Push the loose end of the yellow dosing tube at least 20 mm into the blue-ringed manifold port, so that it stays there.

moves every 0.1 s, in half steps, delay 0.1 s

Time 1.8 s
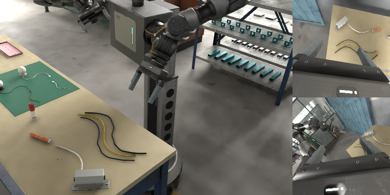C534 R445616575543518412414539466110e359608666 L493655486453580462437501578110e579572528

hold
B500500503
B500500511
B500500523
L503500500 B500500535
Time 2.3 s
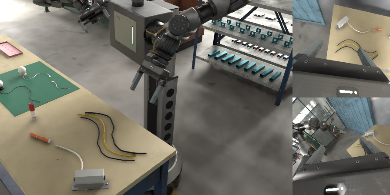C534 R446616573546518413415539463110e358608661 L497655486455580460435501576110e583572531

L504500499e497494506 B500500546
R504500499 L504500499e496490507 B500500555
L503500500 B500500563
B500500569
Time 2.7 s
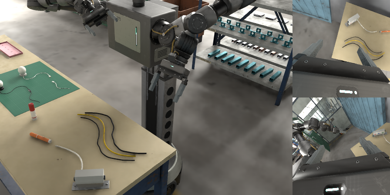C534 R456616567557518420421539452110e357608646 L518655487460580455425501567110e593571541

L501500501 B500500574
B500500578
B500500581
Le494492503 B500500581
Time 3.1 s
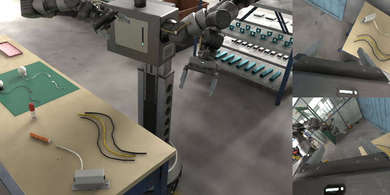C534 R473616559574518435434539436110e359608615 L551655495471580447413501548110e612571564

L501498501 B500500578
B500500574
B500500568
B500500562
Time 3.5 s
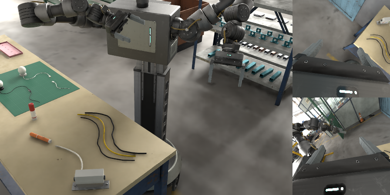C534 R494616554588518455452539421110e371608576 L586655513485580441403501525110e628570599

L499500499 B500500554
Le504506496 B500500544
B500500534
B500500523
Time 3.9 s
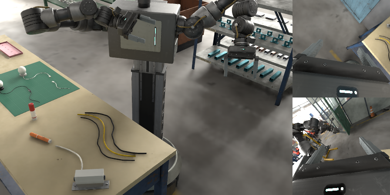C534 R506616554593518468463539416110e381608559 L603655525494580440401501511110e633571616

L497500500e504504499 B500500511
L496500498e510510496
R496500498 Le507508496
hold
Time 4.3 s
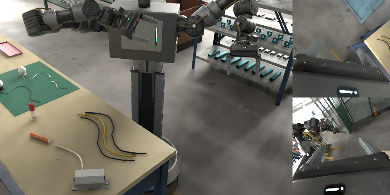C534 R507616555593518470465539415110e383608556 L604655527495580440400501510110e634572619

hold
hold
R495520489500498506460
R488544473498494513460
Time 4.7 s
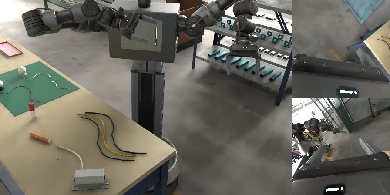C534 R507617554593520470465538415110e382609556 L604655527495580440400501510110e634572619

R478568451497492520460
R473584440498490524460
R470594437498490527460
R470598437497488528460
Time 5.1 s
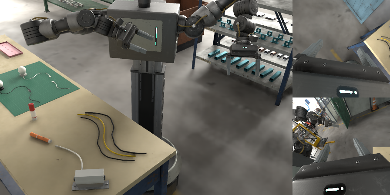C534 R502634543591534476465531412061e378622557 L604655527495580440400501510110e634572619

R473596437495488530460e497526500
R472596436497490531466e502516496
R470596434498490530500e509514492
R467596434498490530500e512512489
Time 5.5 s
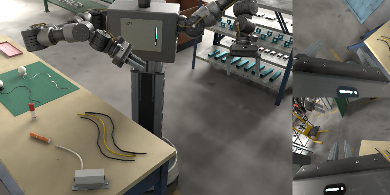C534 R496653530584551482467522408013e378627556 L604655527495580440400501509110e635572618

R467598434497488528500e520510486
R469596436495488530500e527502482
R469594436497490528500
R469594436497490528500
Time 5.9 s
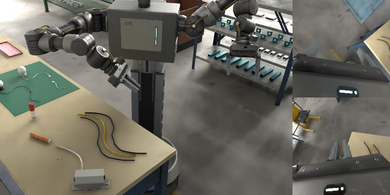C534 R490673516573567487472513405013e383629553 L604655527495580440400501510110e634573619

R469594436497490528500 L500498500
R470594437497490528500
R472592439497492525500
R470592440497494523500
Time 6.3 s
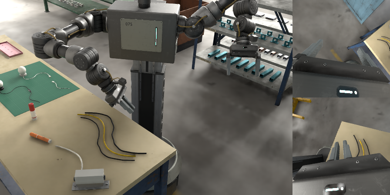C534 R483692503561579491477506403013e392630547 L604655527495580440400501509110e634573619

R472590441497494520500
R472590441497494520500
R474590444497494517500
R477586447498494516500
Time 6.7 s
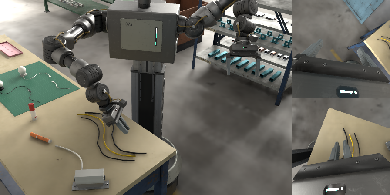C534 R478711492550586492481502402013e404635543 L604655527495580440400501509110e634573619

R481570457497496511500
R487550469497498508500
R492526486
hold
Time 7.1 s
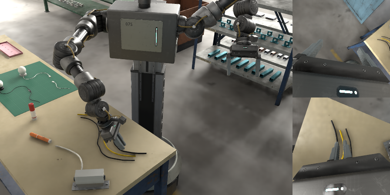C534 R475722485545589493484500401013e412639541 L604655527495580440400501509110e634573619

hold
hold
hold
R501500499
R501502499
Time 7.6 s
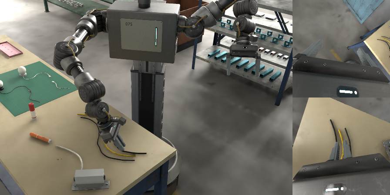C534 R475722485545589492483500401013e412639541 L604655527495580440400501510110e634573619

R507512499500498500500
R514524497
R518534496500496500500
R517540495
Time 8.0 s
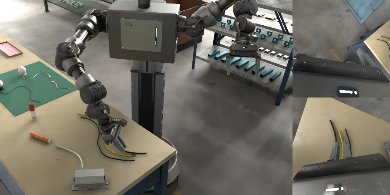C534 R476724484545589493484500401013e414641541 L604655527495580440400501510110e634573619

R510536496
R504528499
R499516499
hold
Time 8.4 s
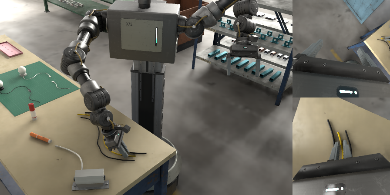C534 R479732484545589494486500401013e420646540 L604655527495580440400501509110e634573619

hold
hold
R499502501500500500487
hold
hold
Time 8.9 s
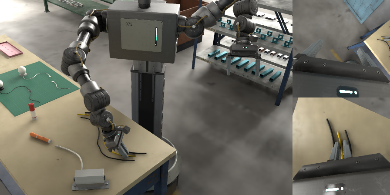C534 R478732484545589493486500401013e420646540 L604655527495580440400501510110e634573619

R500502500
hold
hold
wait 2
R500476500499502501500
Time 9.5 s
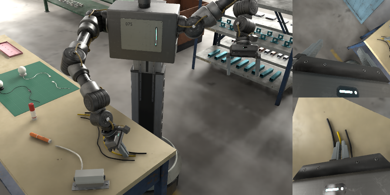C534 R478732484545589493486500401004e419646540 L604655527495580440400501510110e634573619

R500448500497506503500
R502416496494516506500
R502400496494526508500
R503394492491534511500
